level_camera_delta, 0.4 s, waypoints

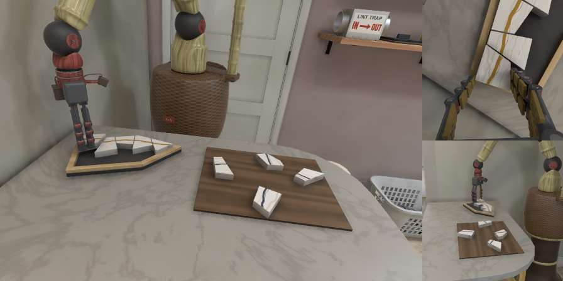R -360 374 647, 0 100 0, 61 0 -79, 70. Base. Camera 432, 4 48 88, 100 -9 0

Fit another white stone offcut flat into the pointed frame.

R500512501500500500494 B500500500
